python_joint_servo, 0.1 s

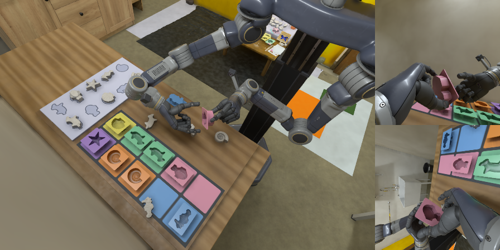R joints 47 60 -59 63 115 -106 42, 454 -162 183, -71 71 0, 50 50 -71, 57, tips 15 -2 124, 15 96 126, 6 44 74, -10 40 66, -22 40 59. L joints -40 14 -36 97 -87 -77 113, 417 -125 183, 86 -37 -34, -50 -50 -71, 50, tips 16 -2 125, 14 -89 125, 7 -45 63, -10 -43 56, -22 -42 51. Torso joints 590. Base. Camera 819 42 783, -45 -30 -84, -63 78 6
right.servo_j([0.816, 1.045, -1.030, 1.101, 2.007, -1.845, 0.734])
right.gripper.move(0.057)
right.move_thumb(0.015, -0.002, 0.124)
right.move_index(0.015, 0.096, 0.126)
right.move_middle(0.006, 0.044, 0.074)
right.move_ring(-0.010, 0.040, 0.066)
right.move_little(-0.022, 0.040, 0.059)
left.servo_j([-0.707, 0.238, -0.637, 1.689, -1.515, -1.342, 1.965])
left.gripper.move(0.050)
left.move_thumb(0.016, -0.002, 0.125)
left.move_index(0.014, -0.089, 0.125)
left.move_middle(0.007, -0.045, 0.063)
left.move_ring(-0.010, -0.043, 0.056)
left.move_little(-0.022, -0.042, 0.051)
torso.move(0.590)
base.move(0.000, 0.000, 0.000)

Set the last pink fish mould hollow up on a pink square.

right.servo_j([0.823, 1.032, -1.033, 1.128, 2.003, -1.837, 0.748])
right.move_index(0.016, 0.096, 0.126)
right.move_middle(0.007, 0.044, 0.074)
right.move_little(-0.021, 0.040, 0.059)
left.servo_j([-0.707, 0.239, -0.637, 1.690, -1.514, -1.341, 1.962])
left.gripper.move(0.035)
left.move_thumb(0.015, -0.016, 0.125)
left.move_index(0.016, -0.074, 0.125)
left.move_little(-0.021, -0.041, 0.052)
